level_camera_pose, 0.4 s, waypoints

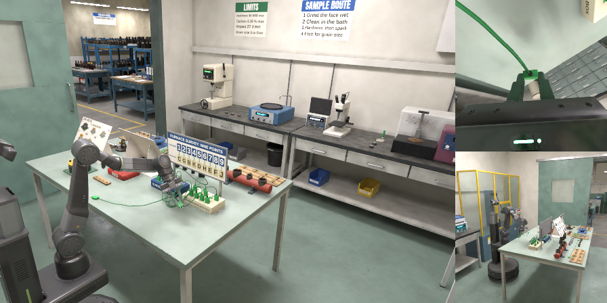R -220 811 1333, 43 84 -33, 86 -28 43, 24. Base. Camera 948, 1 36 93, 100 -4 0
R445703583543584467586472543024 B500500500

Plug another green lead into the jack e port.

R458695600534593490594467508000 B499501500
